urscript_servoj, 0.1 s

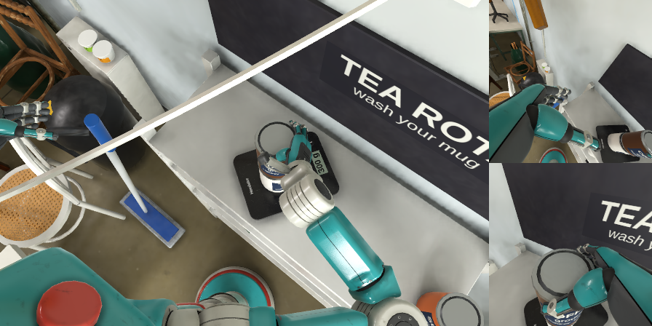R joints -25 72 31 133 -131 57 -82, 331 -252 238, 48 53 -70, 73 -68 -1, 63, tips 9 -8 80, 14 77 77, 3 76 79, -9 75 78, -19 70 66. L joints -17 135 52 113 116 -49 119, 326 59 429, 21 -81 -55, -80 -47 38, 63, tips 10 8 81, 14 -69 82, 3 -70 83, -8 -70 80, -19 -69 68. Torso joints 729. Camera 90 -221 839, 33 5 -94, -9 -99 -8
servoj([-0.4436, 1.2613, 0.5423, 2.3167, -2.2857, 0.9969, -1.4246]) # right
rq_move(0) # right
set_thumb([0.009, -0.008, 0.080]) # right
set_index([0.014, 0.077, 0.077]) # right
set_middle([0.003, 0.076, 0.079]) # right
set_ring([-0.009, 0.075, 0.078]) # right
set_little([-0.019, 0.070, 0.066]) # right
servoj([-0.3052, 2.3585, 0.9087, 1.9777, 2.0271, -0.8590, 2.0802]) # left
rq_move(0) # left
set_thumb([0.010, 0.008, 0.081]) # left
set_index([0.014, -0.069, 0.082]) # left
set_middle([0.003, -0.070, 0.083]) # left
set_ring([-0.008, -0.070, 0.080]) # left
set_little([-0.019, -0.069, 0.068]) # left
set_torso([0.729])

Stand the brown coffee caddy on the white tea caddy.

servoj([-0.4499, 1.2521, 0.5277, 2.3139, -2.3045, 0.9830, -1.4244]) # right
rq_move(14) # right
set_thumb([0.007, 0.017, 0.081]) # right
set_index([0.013, 0.062, 0.081]) # right
set_middle([0.002, 0.064, 0.081]) # right
set_ring([-0.006, 0.063, 0.081]) # right
set_little([-0.019, 0.070, 0.067]) # right
